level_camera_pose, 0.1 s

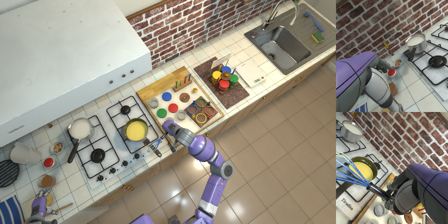R 10 1106 359, 2 99 14, -69 -8 72, 10, tips 15 33 124, 24 58 126, 7 59 125, -10 43 56. L -574 1121 -9, 1 99 13, 46 11 -88, 96, tips 15 12 123, 21 -106 124, 4 -106 125, -13 -107 122. Base. Camera 1411, 1 92 40, 100 -1 0
R502777340502599514431492572010t500500500i500500500m500500500r500500500 L356780248501599513546511412096t500500500i500500500m500500500r500500500 B500500500

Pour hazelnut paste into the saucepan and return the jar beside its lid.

R503775344512596525429491570000t502523491i498487495m499490496r500499500 L351785249505597524558517420096
